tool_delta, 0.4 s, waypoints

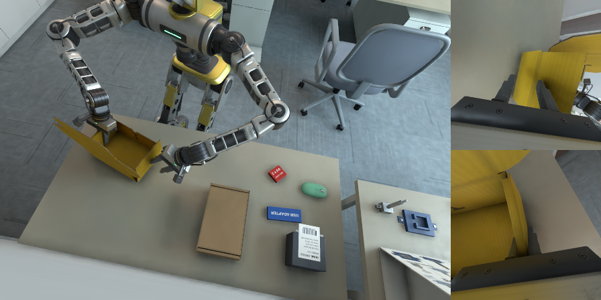R -437 893 502, -17 94 -30, -87 0 49, 9. L -180 823 360, -75 66 3, -62 -71 34, 45. Base. Camera 916, 8 88 47, 100 -9 0

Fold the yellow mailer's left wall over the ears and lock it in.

R500500500499500500491 L489535530500500500501 B500500500
